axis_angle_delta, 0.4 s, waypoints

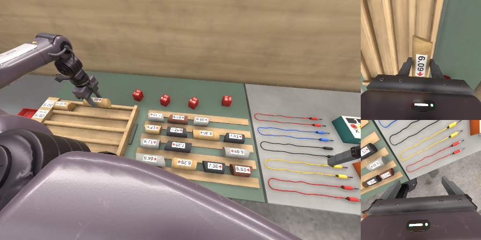R 409 -367 257, 0 0 -100, -1 -100 0, 110. L 351 615 112, 0 -1 -100, 95 32 0, 47. Base. Head 26 57. Camera 118 33 652, 49 24 -84, 43 -90 0

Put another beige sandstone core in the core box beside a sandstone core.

right position: 0.0 0.0 0.0; rotation: 1.00 -0.01 0.00 0.1
left position: -4.2 12.2 -0.4; rotation: 1.00 0.06 0.03 0.3; gripper: 3.0
base: 0.0 0.0 0.0
